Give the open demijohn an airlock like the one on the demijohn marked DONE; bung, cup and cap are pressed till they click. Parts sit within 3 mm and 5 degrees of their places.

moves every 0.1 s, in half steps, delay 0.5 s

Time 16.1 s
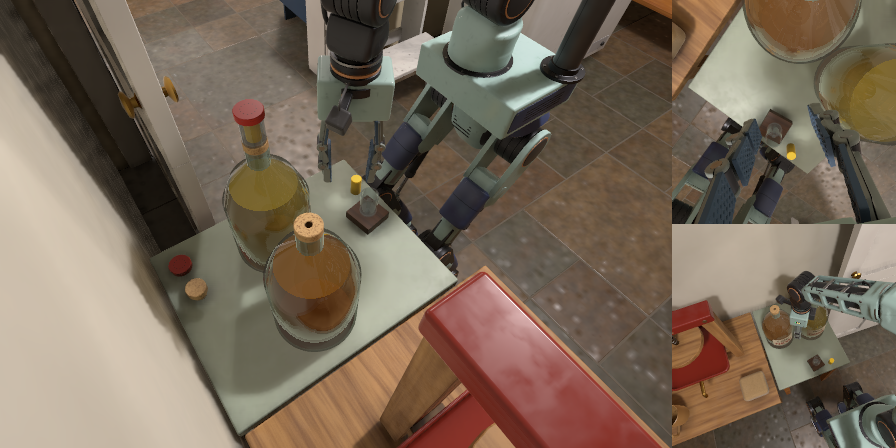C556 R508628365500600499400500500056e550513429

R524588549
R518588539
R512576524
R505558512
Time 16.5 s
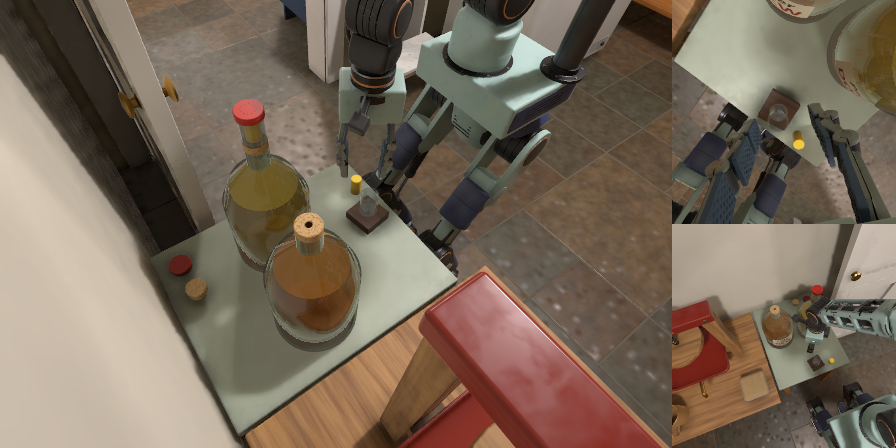C556 R515644380500600499400500500056e551512432

R503530504
hold
hold
hold
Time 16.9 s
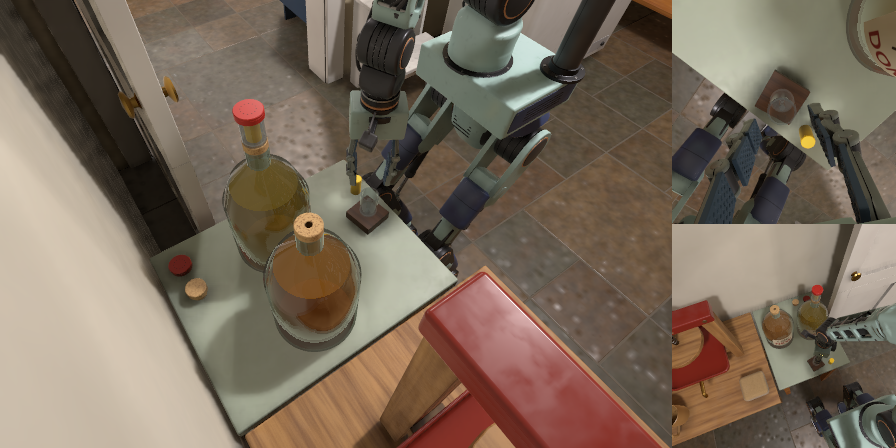C556 R520663389500600500400500500056e543516427

R499520497
R501538498
R501544498
R501538498
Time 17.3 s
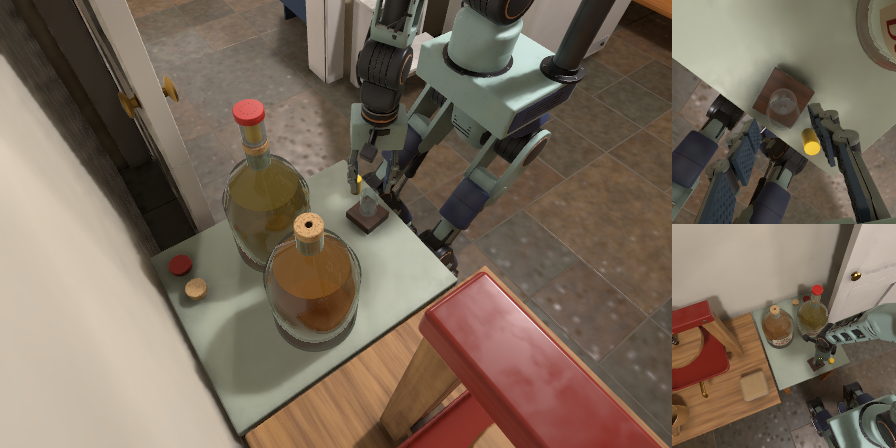C556 R520666389500600500400500500056e541518424

R501528498
R501516498
hold
R497502501
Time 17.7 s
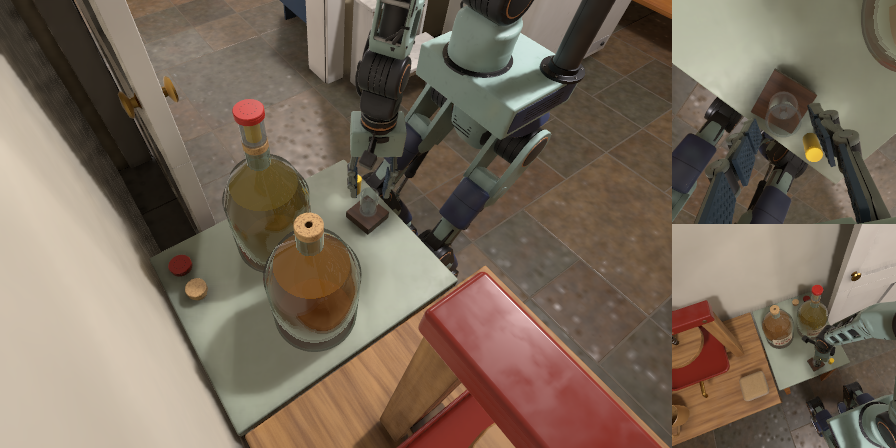C556 R520673389500600500400500500056e537522419

R500500500500500500460
R500500500500500500460
R500500500500500500460
R500500500500500500460
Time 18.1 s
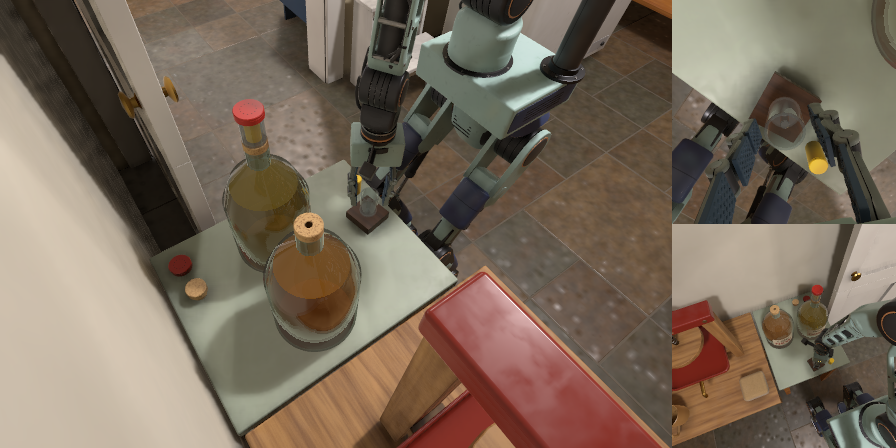C556 R520677389500600500400500500056e535524416

R500500500500500500461
hold
hold
hold
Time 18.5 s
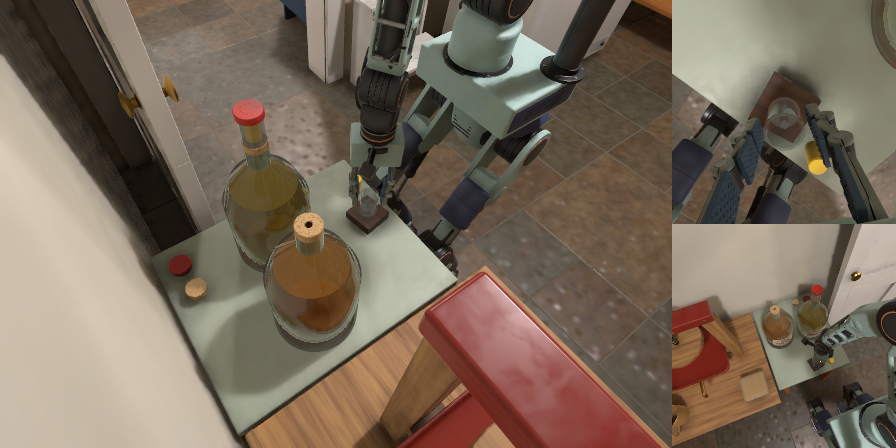C556 R520677389500600500400500500039e535524416

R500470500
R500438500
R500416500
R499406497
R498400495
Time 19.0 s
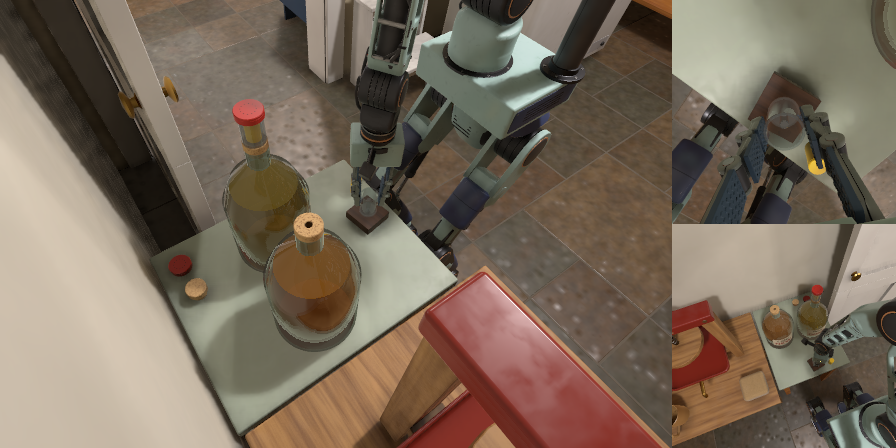C556 R520677389500600500400500500039e535524416

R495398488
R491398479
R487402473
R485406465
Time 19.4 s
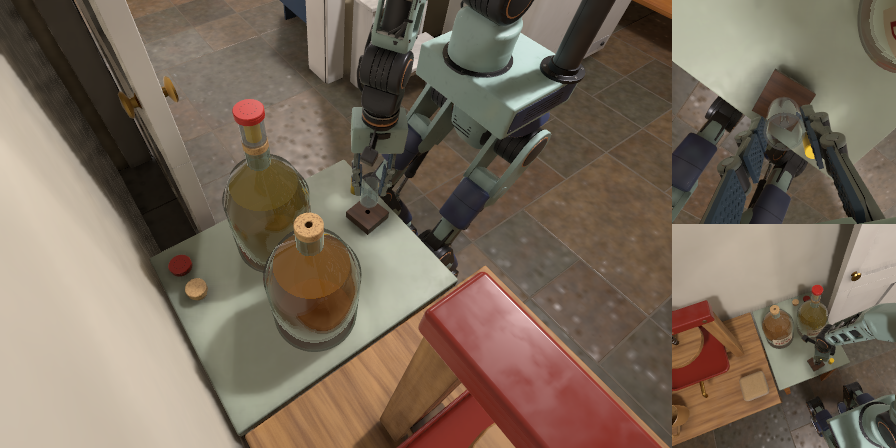C556 R520663388499600500400499500040e545515428

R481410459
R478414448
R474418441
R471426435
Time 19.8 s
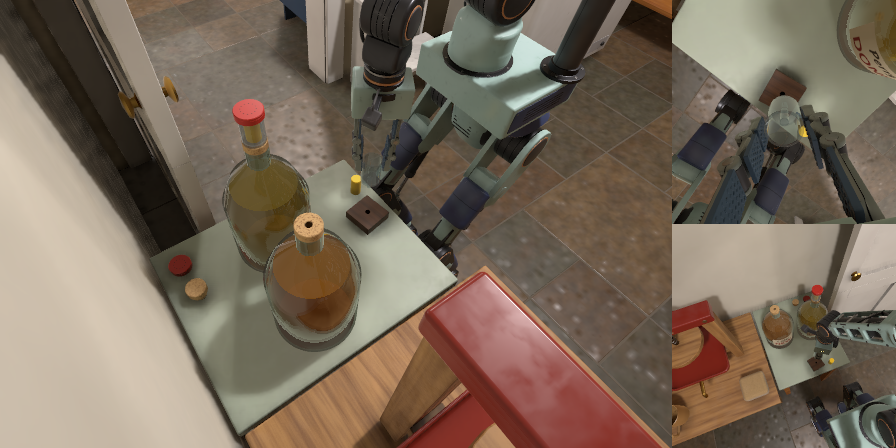C556 R518641385499600500400499500039e558509437

R467430429
R465436425
R464444422
R463448420
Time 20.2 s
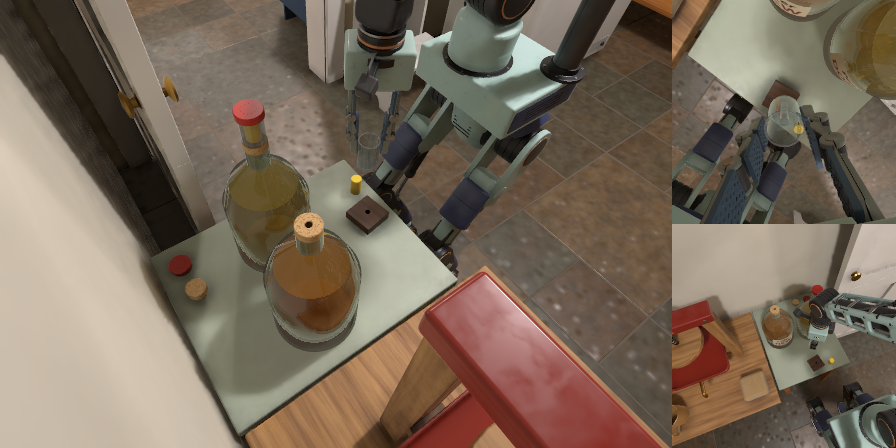C556 R514622376500600500400500500039e560509437

R462450417
R461454414
R459458413
R458466412
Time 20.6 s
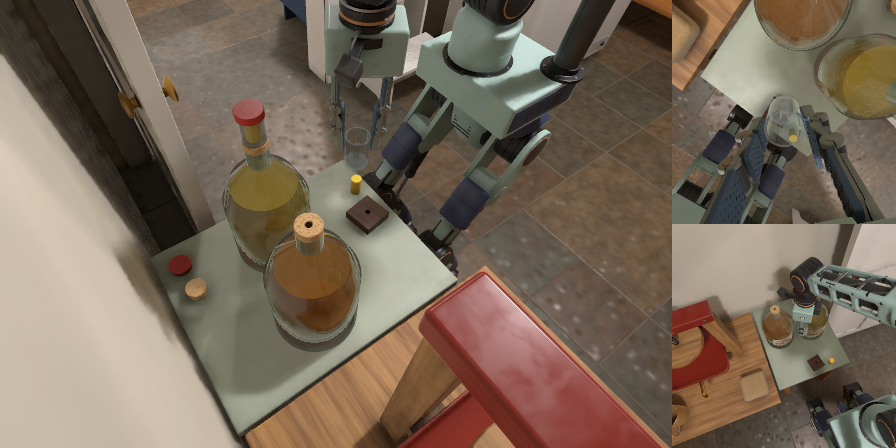C556 R507607360500600500400500500039e552512430

R459476413
R470500432
R480520456
R490518481
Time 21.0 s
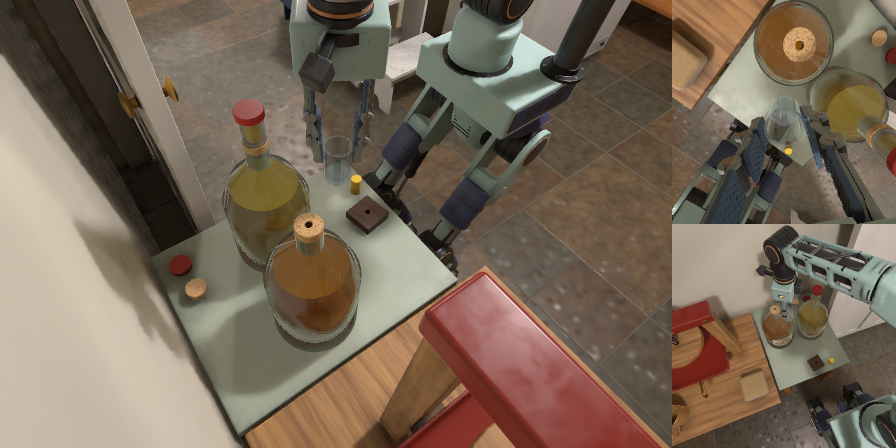C556 R499596343500600500400500500039e541521417

hold
R498502499
hold
R499502502
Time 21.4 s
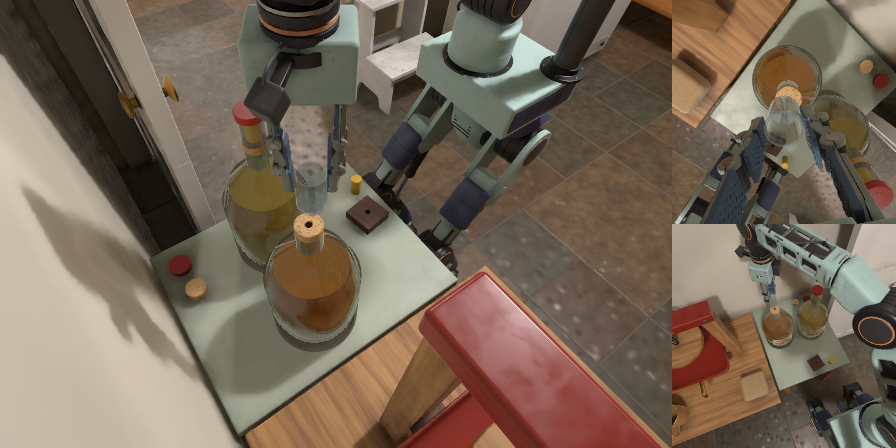C556 R492593327500600501400500500039e534533403

R502504514
R502506526
R502510522
R501516507
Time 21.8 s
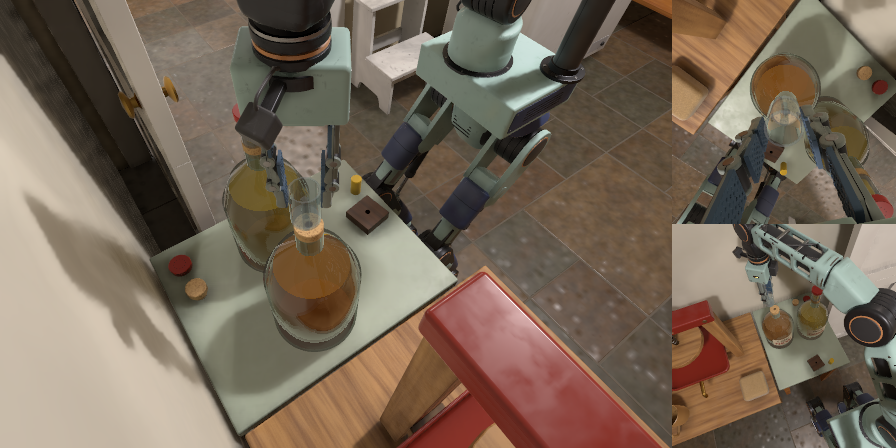C556 R491595325500600500400500500039e534534402

R501518498
R500518500
R500522500
R498530499
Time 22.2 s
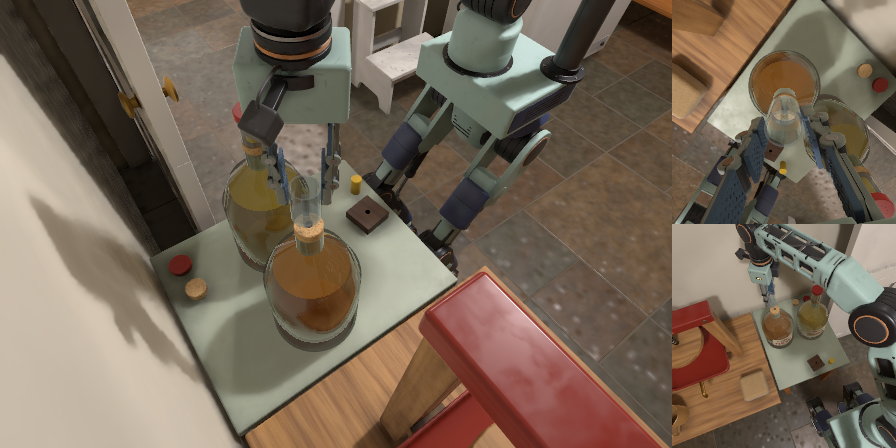C556 R491596329500600500400500500039e535530406

R499524497e489504503
R499518497e491504504
R498512499
hold
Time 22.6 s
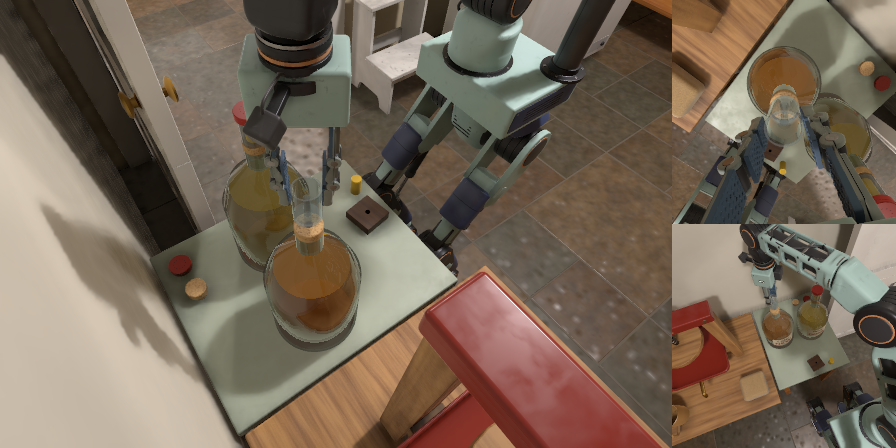C556 R492600329500600500400500500039e534530406

hold
R499514497
R501522498
R501528498
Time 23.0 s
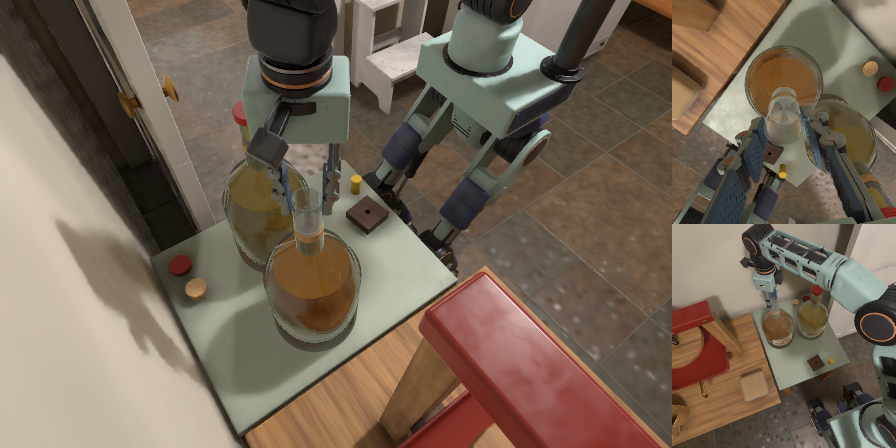C556 R492604329500600500400500500039e533531407

R498532499
R499532497
R499530497
hold
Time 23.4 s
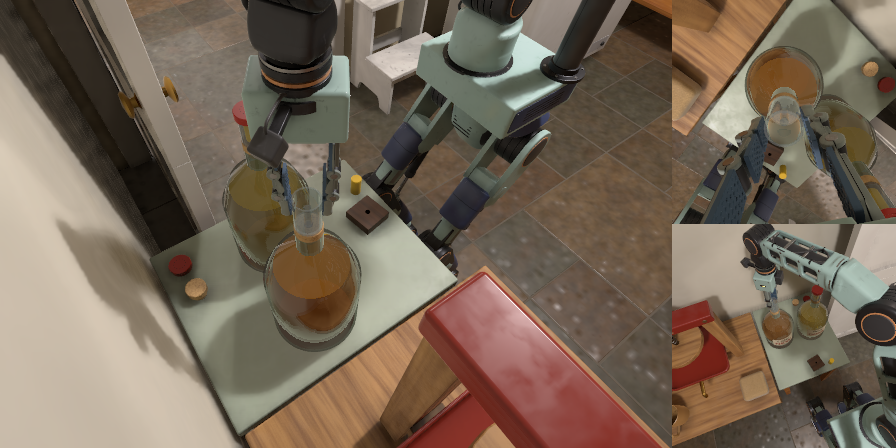C556 R492604329500600499400500500039e533531407

hold
R499516497
R499508497503500499519
hold
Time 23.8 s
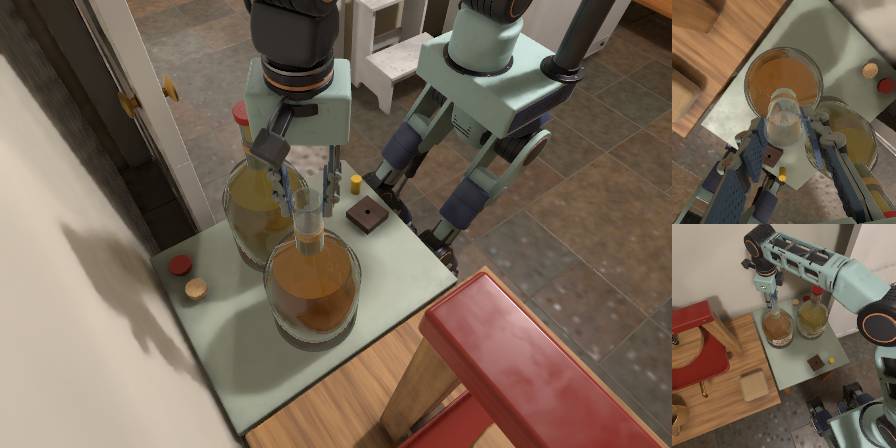C556 R492605329499600499400499500039e533531407

R499506497501500498500
hold
hold
hold
R500496500
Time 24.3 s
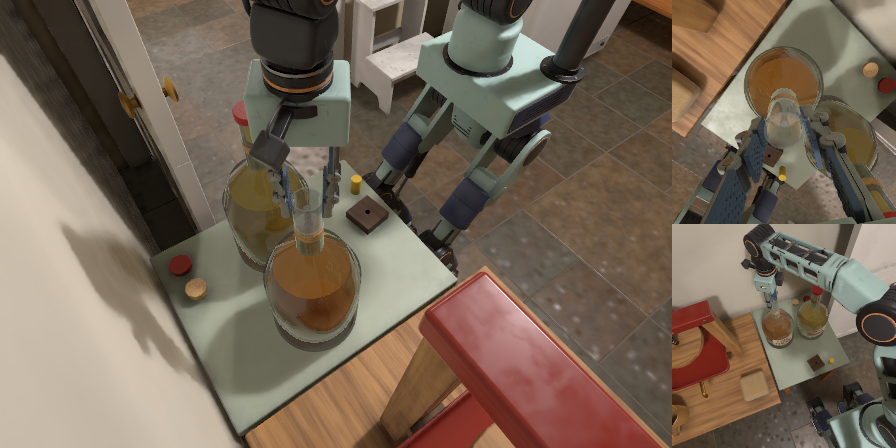C556 R492606329500600500400500500042e533531407

R501470503
R501440503
R504420513
R509424530500500500488
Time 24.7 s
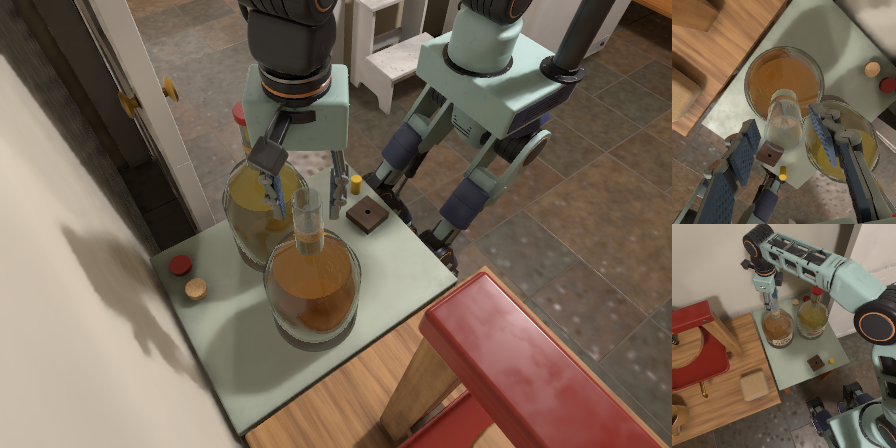C556 R492606329500600500400500500058e533531407

R515472553
R519528571
R522564575
R521572572
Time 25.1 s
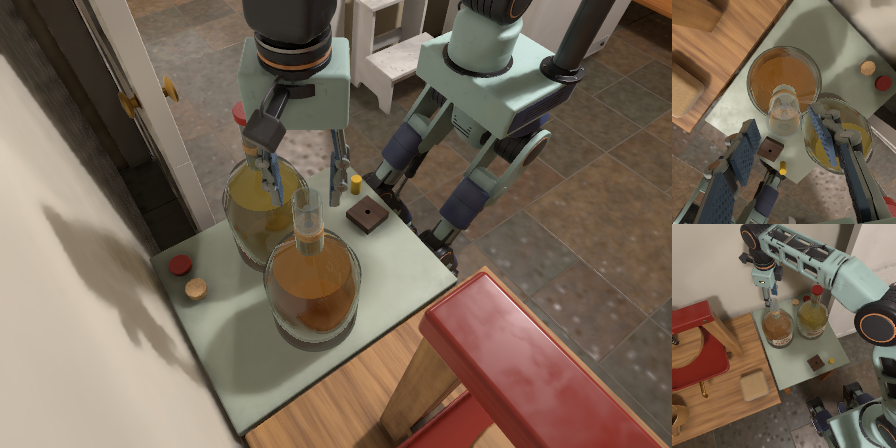C556 R492595330500600500400500500058e534530407

R519574571
R518574570
R518574568
R520574569
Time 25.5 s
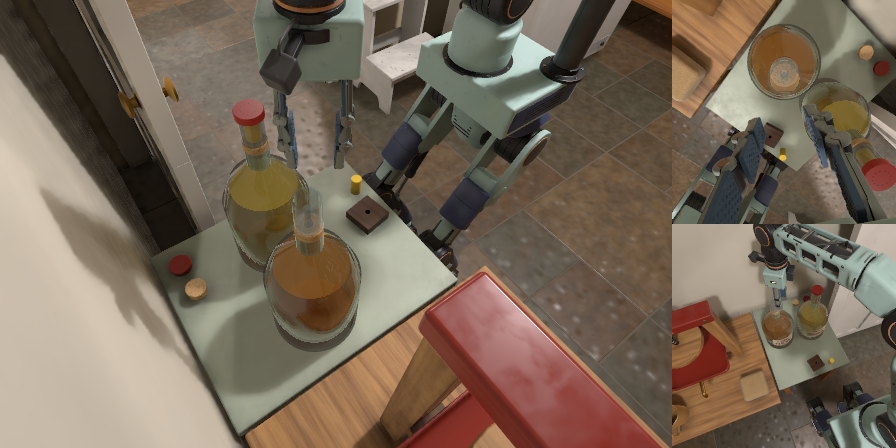C556 R496599346500600500400500500046e540520420

R521574572
R520574569
R518574568
R518574568
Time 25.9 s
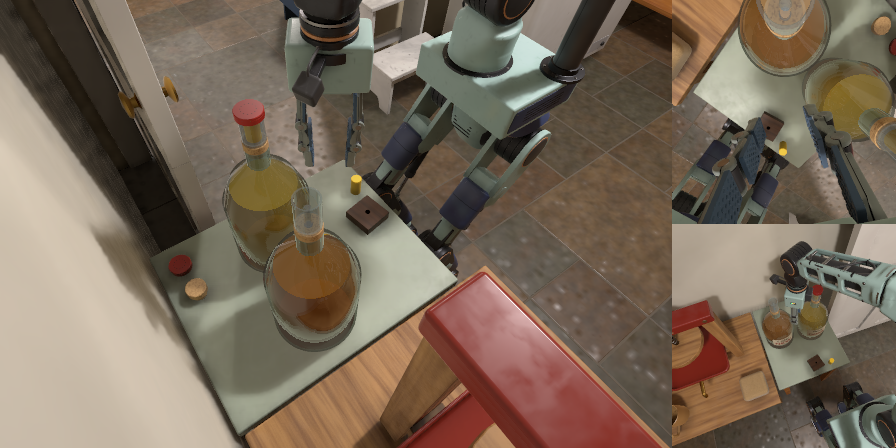C556 R500613359500600500400500500046e546515429

R518574570
R518574568
R518574568
R519576567
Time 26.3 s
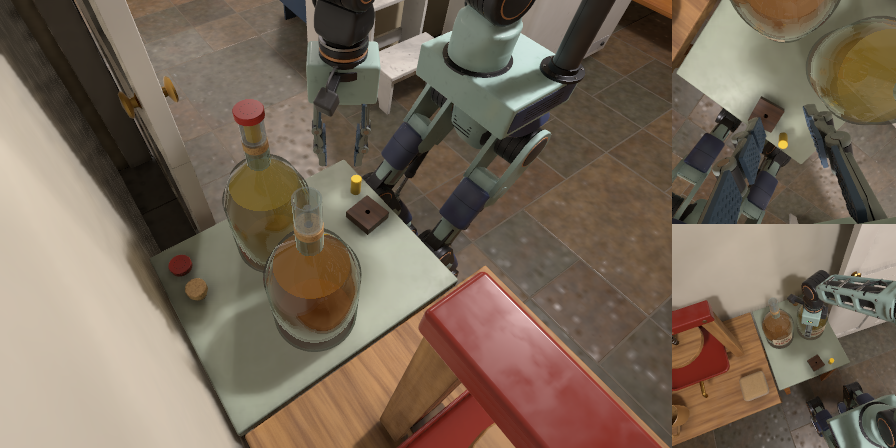C556 R504630374500600500400500500046e549512433

R519578564
R518582561
R517584558
R513582552
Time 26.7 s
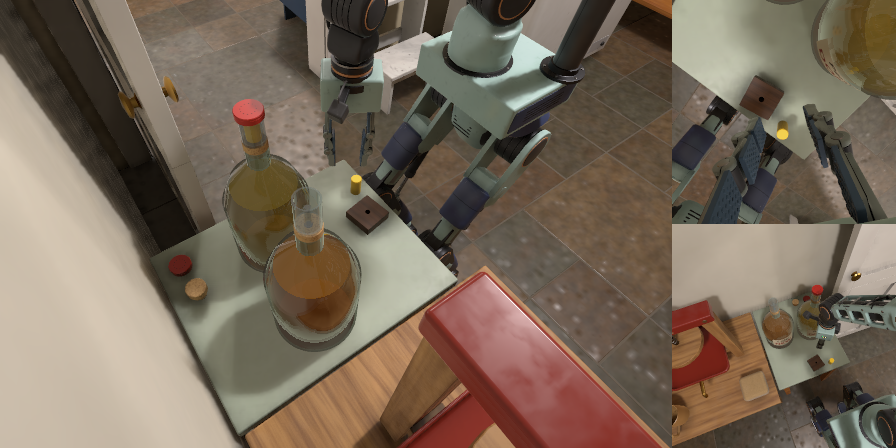C556 R508646390500600500400500500046e548513435

R508570536
R506554519
R504530509
hold
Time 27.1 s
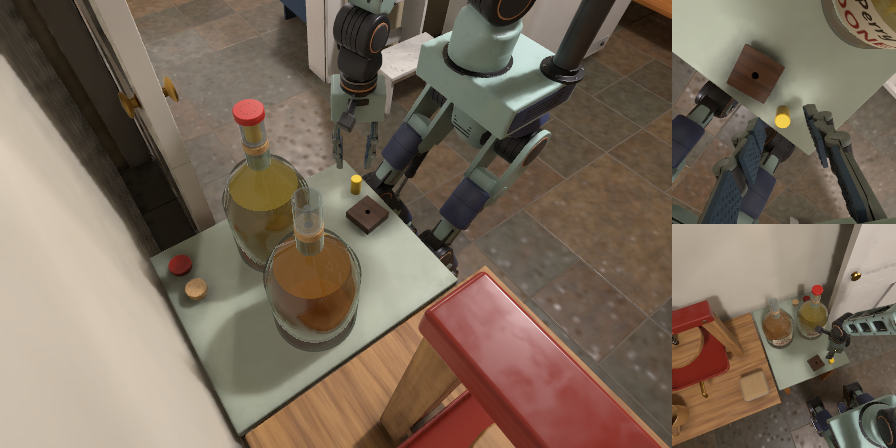C556 R512664403501600500400501500046e539516434

hold
hold
R500516496
R503532495
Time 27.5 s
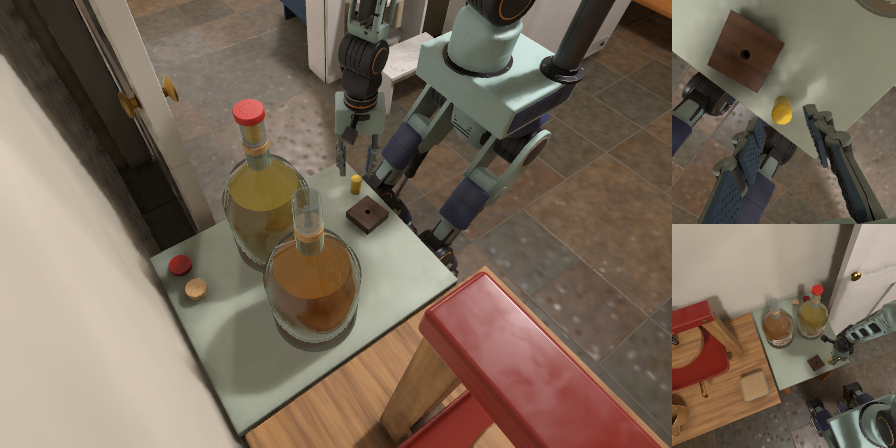C556 R513676408501600500400501500046e531522428

R502530496
R501518498
R500508500
hold
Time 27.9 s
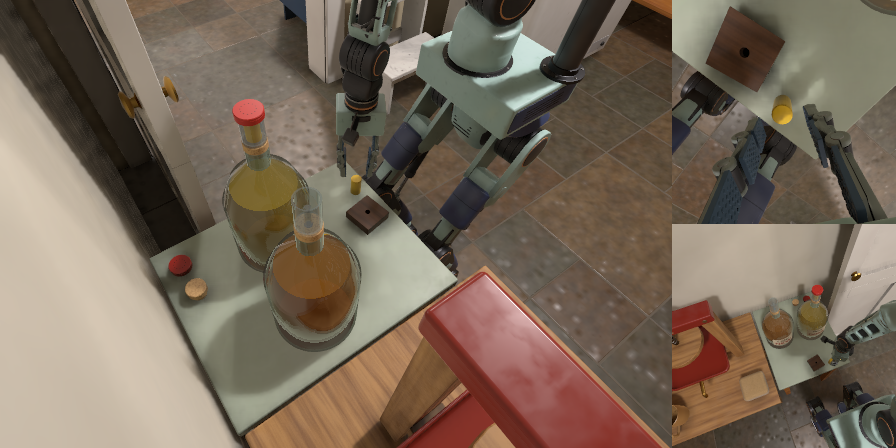C556 R513677408500600500400500500046e530523427

hold
R500500500500500500460
R500500500500500500460
R500500500500500500460
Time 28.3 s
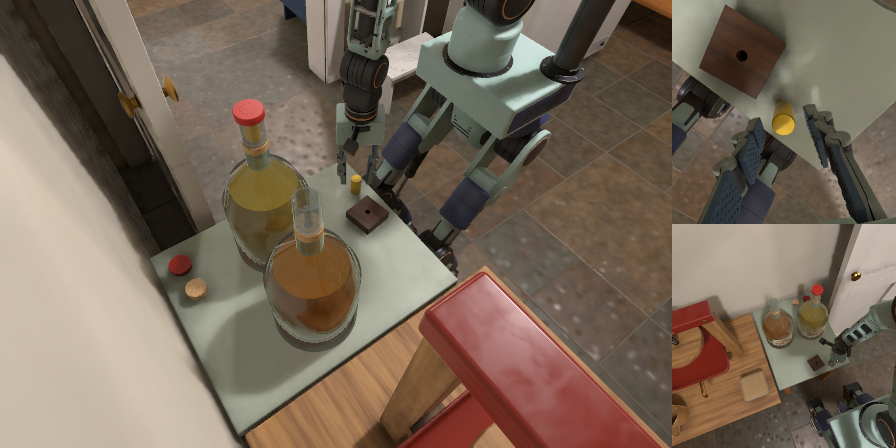C556 R514682408500600500400500500046e528526423

R500500500500500500466
hold
hold
hold
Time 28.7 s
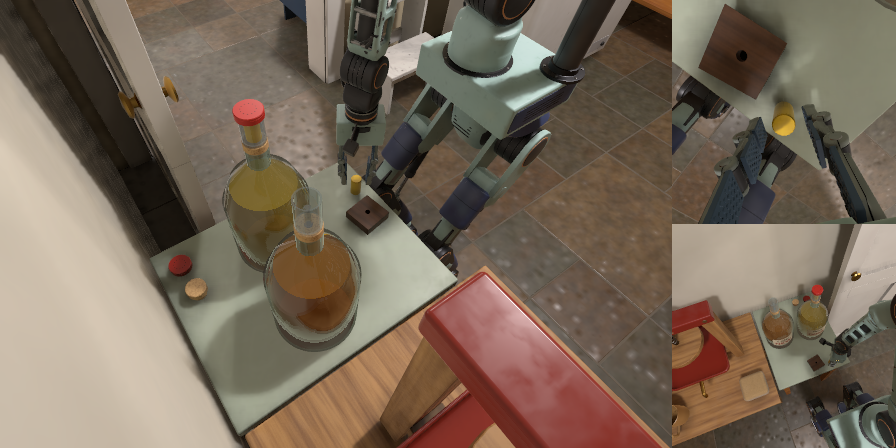C556 R514682408500600500400500500034e528526423

hold
R500468500
R500436500
R502410501
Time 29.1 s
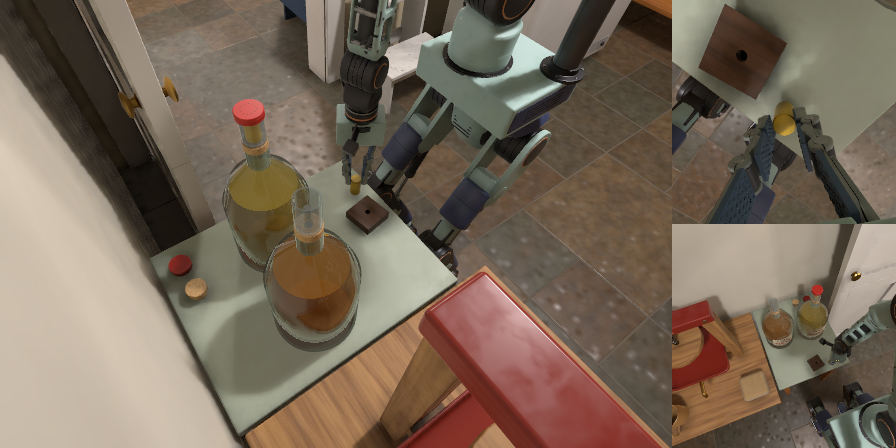C556 R514682408500600500400500500024e528526423

R500400500
R500396500
R500394500
R498394495501502498500
R498394487
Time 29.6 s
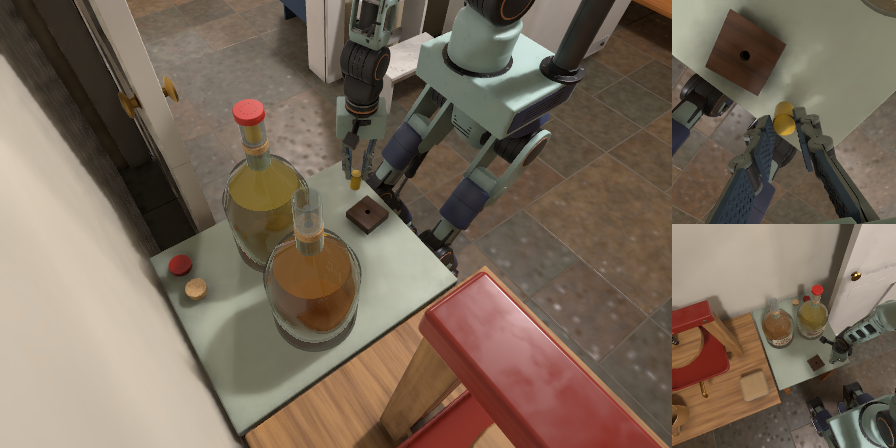C556 R514673408500600500400500500024e536518432

R495398479
R492398471
R489402460
R486404450500502500500
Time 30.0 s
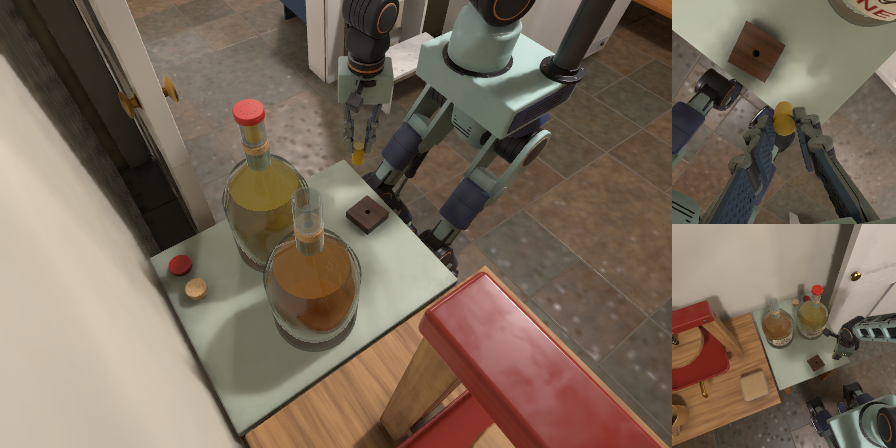C556 R514650408500600500400500500024e557509443

R483412442500504500500
R481418433500506500500
R478428425499506497500
R476434417498506499500
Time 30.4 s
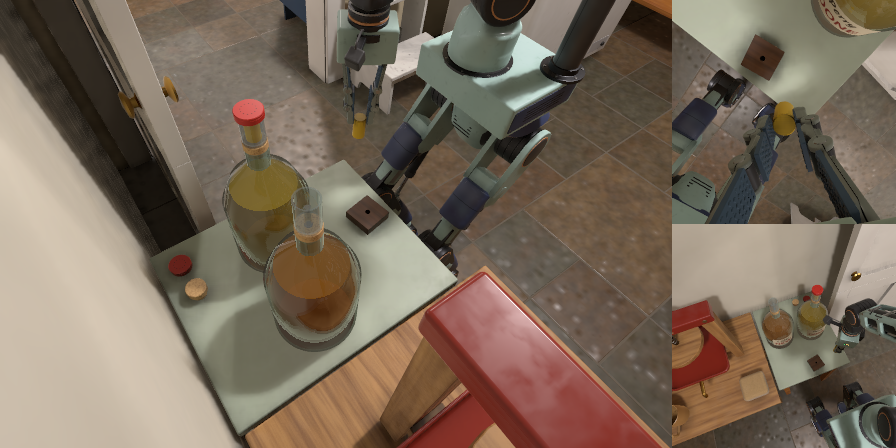C556 R512628403500600500400500501024e571507445

R474442412500506500500
R476448408500506500500
R472452406498506499500
R472454406497506501500
